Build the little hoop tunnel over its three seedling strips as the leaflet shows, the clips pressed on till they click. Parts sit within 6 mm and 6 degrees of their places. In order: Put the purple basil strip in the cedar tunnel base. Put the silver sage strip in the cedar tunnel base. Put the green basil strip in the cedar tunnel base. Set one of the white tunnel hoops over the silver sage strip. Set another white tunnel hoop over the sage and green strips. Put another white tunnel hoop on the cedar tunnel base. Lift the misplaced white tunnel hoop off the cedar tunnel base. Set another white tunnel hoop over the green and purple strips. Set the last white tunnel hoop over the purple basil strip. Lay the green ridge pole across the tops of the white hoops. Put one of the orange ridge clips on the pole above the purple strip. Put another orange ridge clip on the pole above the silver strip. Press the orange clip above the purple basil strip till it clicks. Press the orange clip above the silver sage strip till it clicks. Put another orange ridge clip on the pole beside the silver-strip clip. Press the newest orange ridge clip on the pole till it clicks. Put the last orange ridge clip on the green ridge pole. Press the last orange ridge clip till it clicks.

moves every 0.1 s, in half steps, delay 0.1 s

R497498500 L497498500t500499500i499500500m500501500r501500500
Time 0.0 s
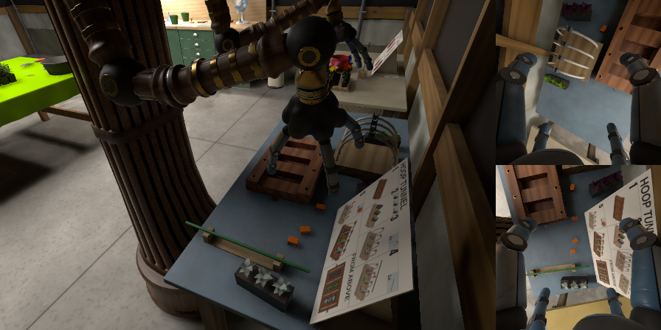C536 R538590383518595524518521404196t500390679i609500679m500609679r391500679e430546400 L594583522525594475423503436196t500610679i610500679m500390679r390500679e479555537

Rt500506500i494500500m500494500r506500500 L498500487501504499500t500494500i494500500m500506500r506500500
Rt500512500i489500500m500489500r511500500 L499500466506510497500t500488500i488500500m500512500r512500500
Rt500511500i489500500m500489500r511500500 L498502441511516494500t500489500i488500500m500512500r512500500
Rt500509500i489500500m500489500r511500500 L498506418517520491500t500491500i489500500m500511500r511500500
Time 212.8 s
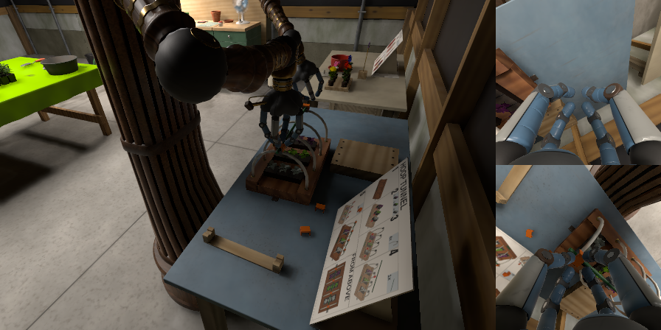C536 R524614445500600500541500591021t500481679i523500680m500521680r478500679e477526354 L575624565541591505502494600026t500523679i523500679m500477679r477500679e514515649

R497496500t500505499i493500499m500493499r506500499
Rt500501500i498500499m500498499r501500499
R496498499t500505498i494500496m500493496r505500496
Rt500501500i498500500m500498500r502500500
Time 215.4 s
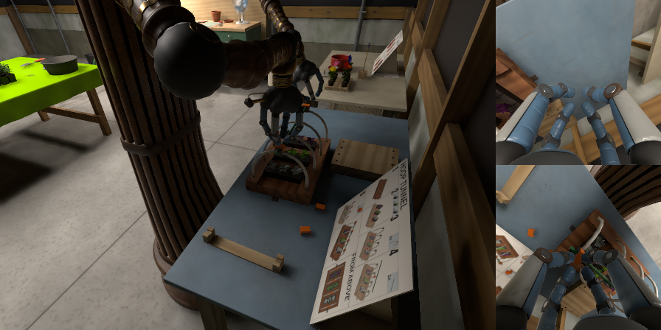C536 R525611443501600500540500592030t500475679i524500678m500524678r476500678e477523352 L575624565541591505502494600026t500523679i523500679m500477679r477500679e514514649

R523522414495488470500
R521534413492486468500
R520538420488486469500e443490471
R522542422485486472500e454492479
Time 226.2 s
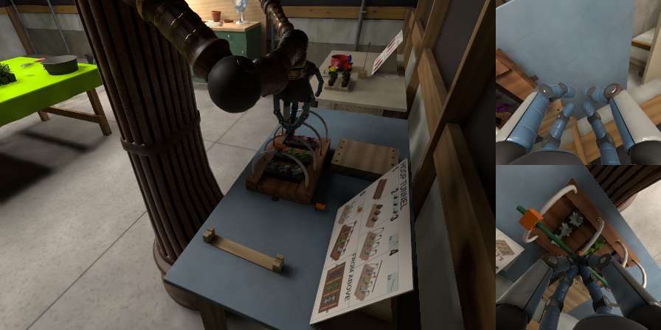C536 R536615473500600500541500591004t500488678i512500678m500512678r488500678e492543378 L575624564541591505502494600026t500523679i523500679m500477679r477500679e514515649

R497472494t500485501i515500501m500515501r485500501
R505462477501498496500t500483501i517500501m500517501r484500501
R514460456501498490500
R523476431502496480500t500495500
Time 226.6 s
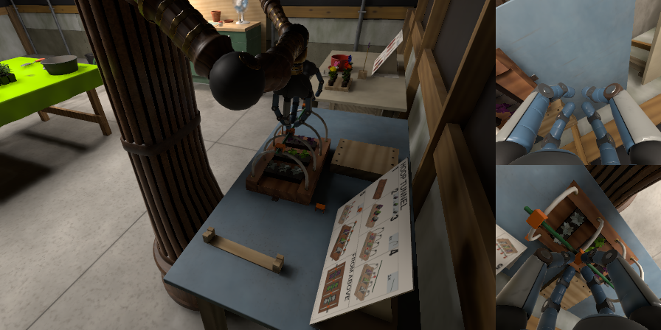C536 R537610471501600500540500592030t500474679i524500679m500524678r476500678e493540376 L575624565541591505502494600026t500523679i523500679m500477679r477500679e514515649

R530498416503496473500r497500500
R531510411502496466500
R530518416499496466500
R529524417496496466500e432486447
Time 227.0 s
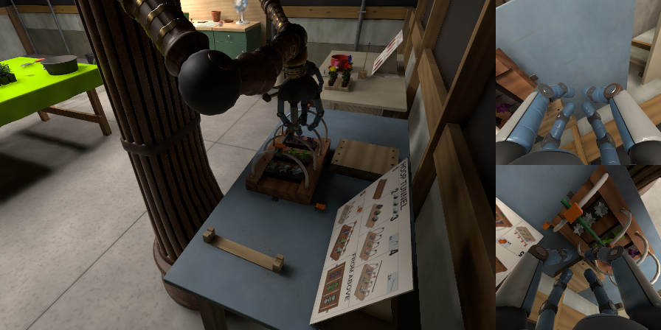C536 R544608454520598502537491593042t500469679i530500679m500530679r469500679e480536362 L575624564541591505502494600026t500523679i523500679m500477679r477500679e514515649

R531528414493496469500
R533538416492496482500
R532552423491496497500
R529566431493496513500
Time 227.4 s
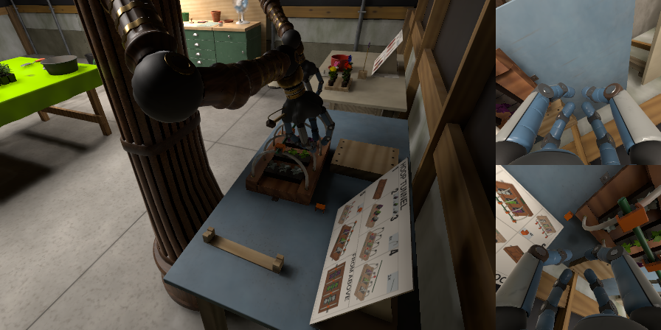C536 R553616434538592498531489594042t500469679i531500679m500530679r469500679e466533352 L575624565541591505502494600026t500523679i523500679m500477679r477500679e514514649

R525576444497496527500
R520580458500496533500
R515582470501496534500
R509588478502496532500
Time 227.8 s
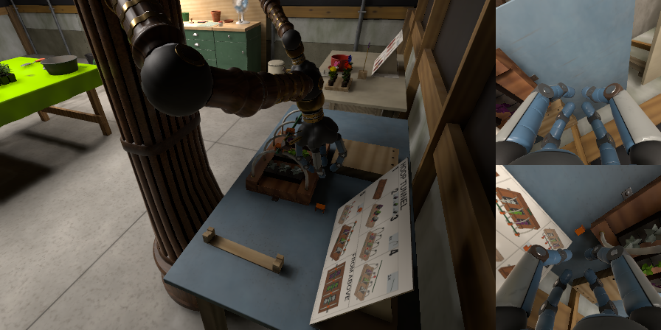C536 R558631423523597497529496596042t500469679i531500679m500530679r469500679e473531354 L575624564541591505502494600026t500523679i523500679m500477679r477500679e514515649

R505590486504498528500
R503580491502498518500e535526544
R500560494502498510500e524520533
R497532497
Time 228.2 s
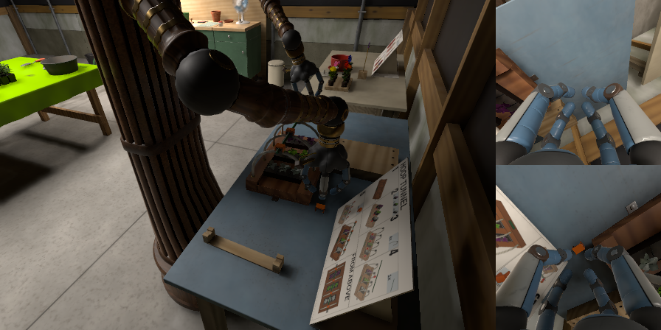C536 R559651420502600500528500596042t500469679i531500679m500530679r469500679e482536363 L575624564541591505502494600026t500523679i523500679m500477679r477500679e514514649

hold
hold
hold
R499518499
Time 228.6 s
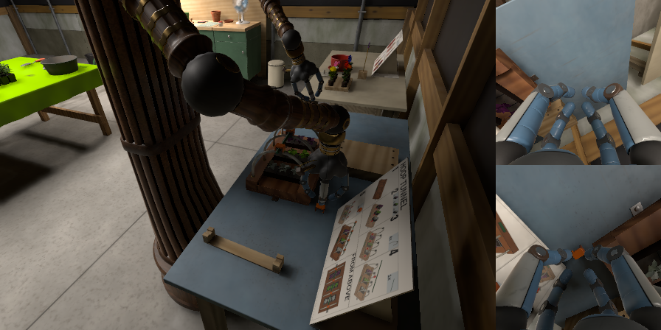C536 R559655420500600500527500596042t500469679i531500679m500530679r469500679e483537365 L575624564541591505502494600026t500523679i523500679m500477679r477500679e514514649

R499538499
R500546500
R500540500t500503500i496500500m500497500r502500500
R497532500t500509500i491500500m500492500r508500500
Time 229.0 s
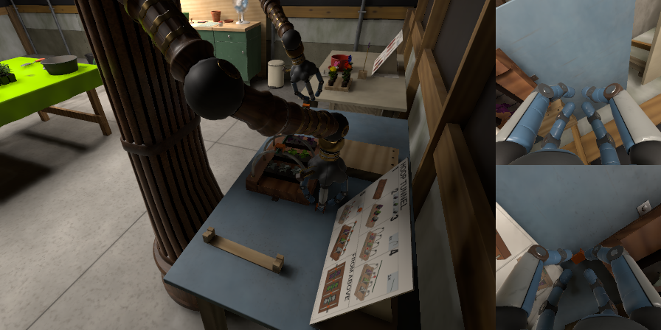C536 R559662420500600500527500596042t500469679i531500679m500530679r469500679e483541368 L575624564541591505502494600026t500523679i523500679m500477679r477500679e514515649

R497522497t500512500i488500500m500488500r512500500
R497510500t500506500i494500500m500493500r511500500
R497502500t500505499i498500499m500494499r501500499
Rt500503498i493500496m500496497r506500496
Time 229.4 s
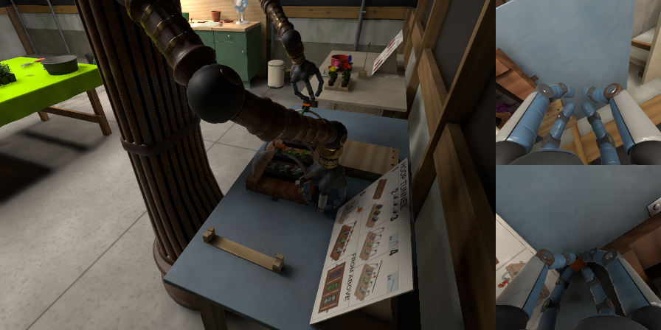C536 R559667420500600500527500596022t500480679i523500680m500521679r476500680e483544371 L575624564541591505502494600026t500523679i523500679m500477679r477500679e514514649

Rt500508496i485500493m500489494r513500493
Rt500511494i480500490m500485491r519500491
Rt500508496i483500492m500488494r516500493
hold
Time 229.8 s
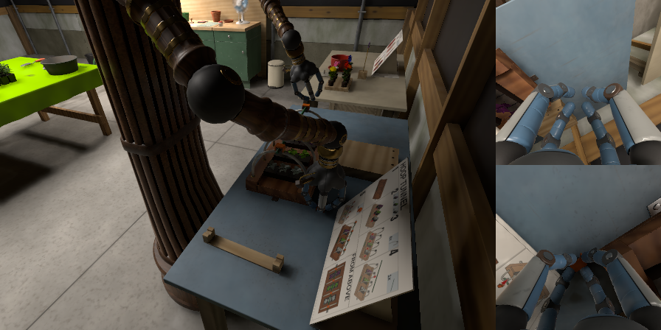C536 R559667420500600500527500596017t500482678i522499679m500519678r477500679e483544371 L575624564541591505502494600026t500523679i523500679m500477679r477500679e514515649

Rt500507496i484501492r515500492
R497496500
R497482500
R497462500500500497500e502480483
R496436502498500490500e493468466
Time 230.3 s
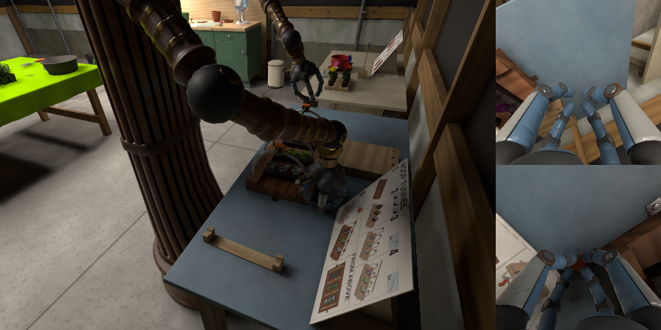C536 R559666420500600500527500596018t500482678i522500679m500519678r477500679e483543370 L575624564541591505502494600026t500523679i523500679m500477679r477500679e514515649

R496414504497500483500t500508496i482501491m500488493r516499492e480462454
R493402510498500476500
R491400516496498469500t500509495i480501490m500486492r518499491
R489402523496498466500t500511494i478501488m500484491r520499489
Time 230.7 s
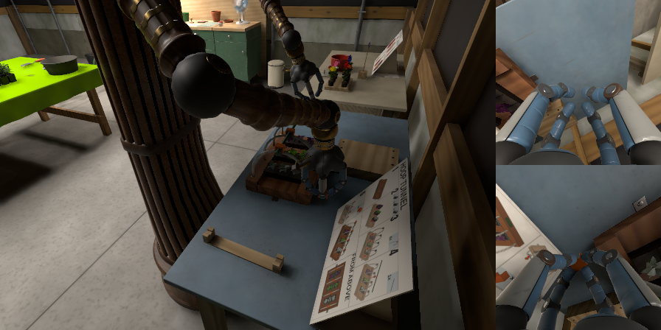C536 R559649421512599498527499596017t500482678i522499679m500519678r477500679e478536360 L575624564541591505502494600026t500523679i523500679m500477679r477500679e514515649

R490404534498500468500t500512493i477501487m500483490r521500488
R490408546501500473500
R490414557504498481500
R489426570505498491500e520494508
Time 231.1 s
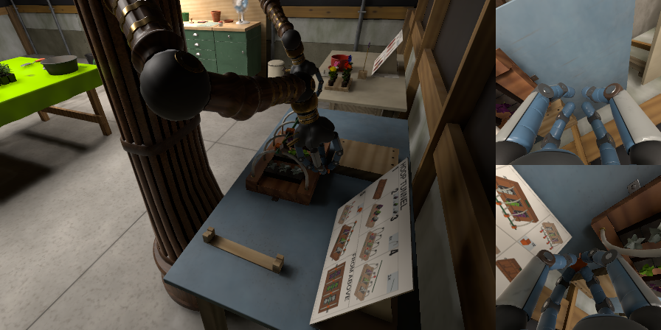C536 R558628428535594496525494597017t500482678i522500679m500519677r477500679e470533354 L575624564541591505502494600026t500523679i523500679m500477679r477500679e514515649

R487440584506498497500r520499489e537500522
R487456595507496498500e542512534
R485470601507496501500
R485476601509498505500t500509495i480501489m499487493r517499491
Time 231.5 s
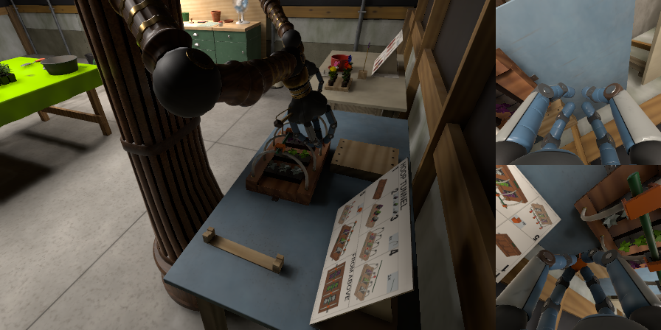C536 R556614446539592501523489597017t500482678i522500679m500519677r477500679e475534357 L575624564541591505502494600026t500523679i523500679m500477679r477500679e514514649

R483478602507498510500t500507496i483501491m499490494r514499493
R485476601503498520500i482501490m499489494r516499492
R487478601501498528500i483501491r515499492e589498584
R490480601497498533500t500509495i481501490m500487493r517499491e595490595
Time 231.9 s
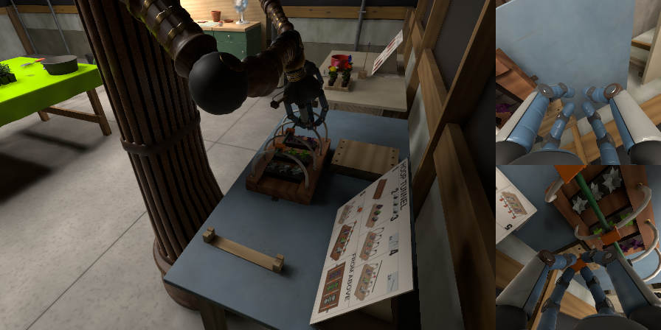C536 R553610469531595505523487596017t500482678i522500679m499519677r477500679e488538370 L575624564541591505502494600026t500523679i523500679m500477679r477500679e514515649

R489484599494498533500t500510494i479501488m500486492r519499490e590492606
R486494599494498530500t500511494i477501487m500484491r521499489e576496612
R486508594494498524500e558502607
R489524564496500513500t500509495i480501489m500487493r518499490e533508575
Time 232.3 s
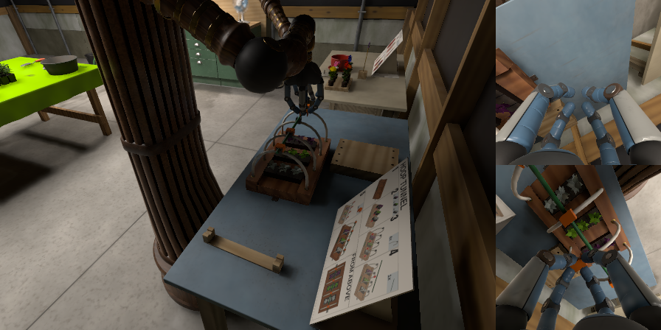C536 R550607493505600501524497597017t500482678i522500679m499519677r477500679e510537398 L575624565541591505502494600026t500523679i523500679m500477679r477500679e514515649

R492534531499500504500t500507496i483501491m500490494r515499492
R495524506t500508495i481501490m500488493r517499491
R496508499t500507496i483501491m500490494r515500492
R497498497m500490495
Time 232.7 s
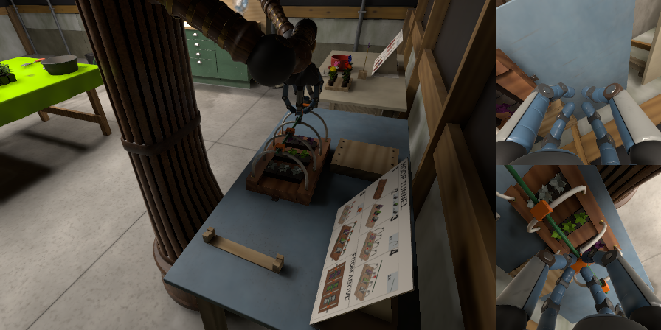C536 R549613500500600499524501597017t500482678i522500679m499519677r477500679e511539403 L575624565541591505502494600026t500523679i523500679m500477679r477500679e514515649

hold
hold
R497498500500500500500i483500491
R497500500500502500500
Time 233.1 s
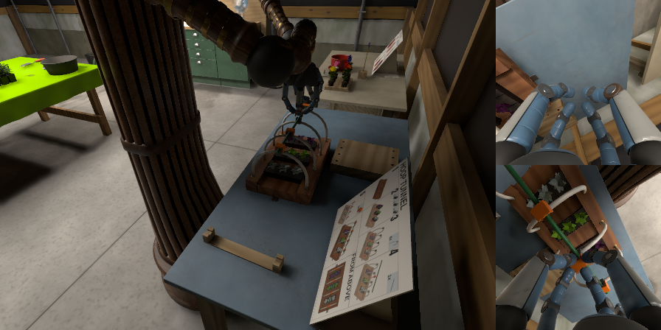C536 R549613500501600500524500597018t500482677i522500679m499519678r477500679e511539403 L575624564541591505502494600026t500523679i523500679m500477679r477500679e514515649

R497502497500506500500
R497504497501510501500
R497506497501510501500
R497508500501508501500
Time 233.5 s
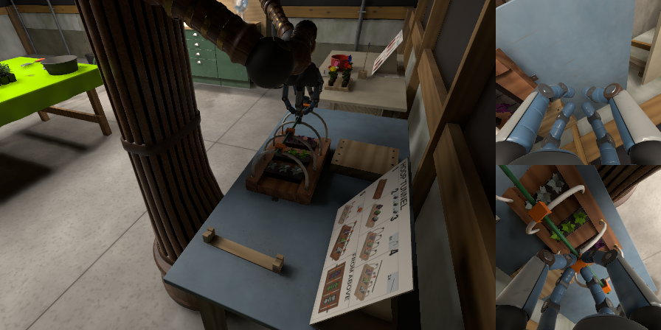C536 R549613500500600500528500596018t500482677i522500679m499519678r477500679e511540403 L575624565541591505502494600026t500523679i523500679m500477679r477500679e514515649

R497510500
R496512499
R496512499
R499508499
